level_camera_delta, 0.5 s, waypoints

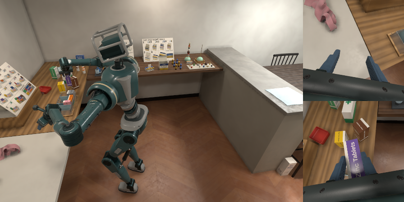R -744 737 1424, -31 78 54, 87 1 49, 37. L -669 783 837, -59 77 24, 38 0 93, 66. Base. Camera 1776, 0 58 81, 100 -1 0

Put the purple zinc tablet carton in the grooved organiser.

R493557373502539501463 L500500500 B500500500
